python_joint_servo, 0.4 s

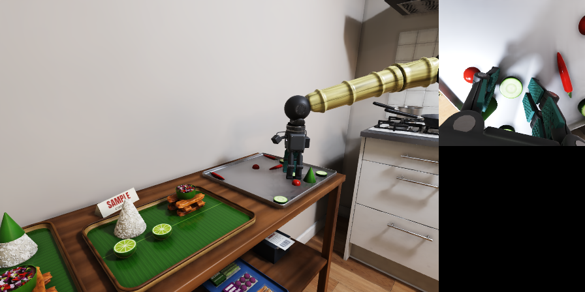R joints 140 63 31 105 -73 -73 3, 681 -486 875, 1 0 -100, 43 -90 0, 54. Torso joints 519. Camera 490 369 1195, 49 -83 -26, -86 -50 0
arm.servo_j([2.437, 1.099, 0.534, 1.840, -1.282, -1.266, 0.056])
arm.gripper.move(0.054)
torso.move(0.519)

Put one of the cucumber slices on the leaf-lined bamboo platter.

arm.servo_j([2.423, 1.104, 0.548, 1.840, -1.290, -1.268, 0.060])
arm.gripper.move(0.035)
torso.move(0.520)
